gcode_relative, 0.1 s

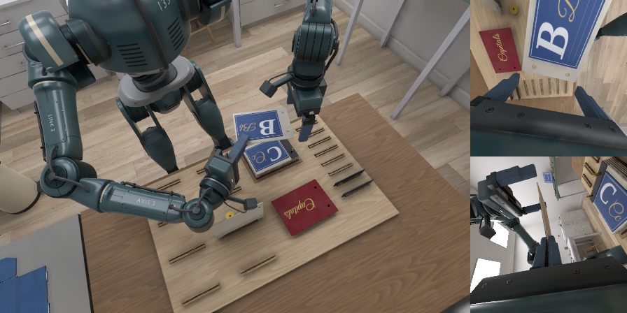R 464 40 188, -45 89 0, 0 0 -100, 3. L 494 181 195, 0 -1 -100, -88 47 -1, 110. Base. Camera 750 -141 700, -45 23 -86, 58 81 -8

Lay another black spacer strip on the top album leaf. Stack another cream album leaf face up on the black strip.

T1 G91 G1 X0.0 Y0.0 Z0.0 A0.0 B0.0 C0.0 S0.0
